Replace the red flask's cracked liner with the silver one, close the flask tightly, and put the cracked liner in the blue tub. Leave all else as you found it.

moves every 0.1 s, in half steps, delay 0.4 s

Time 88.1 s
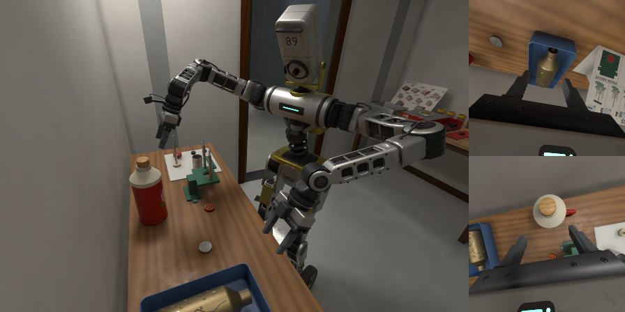C528 R426596454461591485464500593084e460542533 L523627362453587482537500407064e617560383

hold
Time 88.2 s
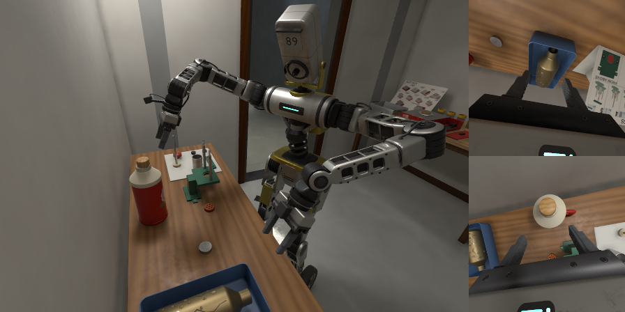C528 R426596454461591485464500593084e460542533 L523627362453587482537500407064e617560383

done
